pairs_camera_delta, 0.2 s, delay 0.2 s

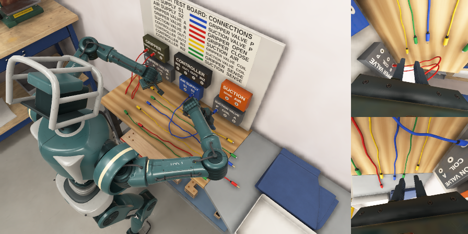R 176 67 1157, 52 54 66, 30 -84 46, 24. L -133 -176 1328, -7 9 99, -91 41 -10, 24. Base. Camera 1105, -1 -59 -81

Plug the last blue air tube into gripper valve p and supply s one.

R: position x=+56 y=+86 z=-7 rotation rx=-4.5 ry=+6.7 rz=+12.6 | L: position x=-10 y=+52 z=+28 rotation rx=-3.6 ry=-12.0 rz=-7.1 | base forward=+0 left=+0 turn_left=+0.0
